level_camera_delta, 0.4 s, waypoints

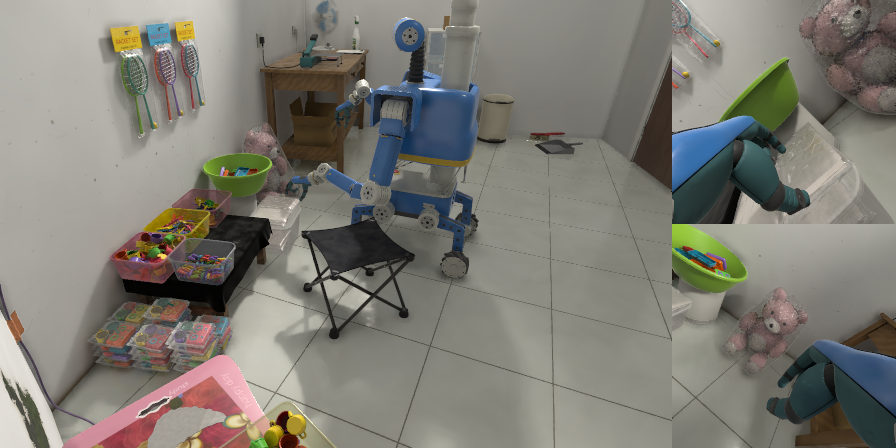R 37 597 2210, 0 100 0, -93 0 38, 9, tips 15 30 124, 15 64 125, 6 44 74. L -202 840 1820, -36 93 9, 90 37 -23, 41, tips 15 -8 124, 15 -85 125, 6 -44 74. Base. Camera 867, 0 48 88, 100 0 0

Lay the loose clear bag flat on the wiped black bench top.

R500500500500500500501t499499500i500500500m500500500 L497541504501501500501t500500500i500501500m500500500 B500500500
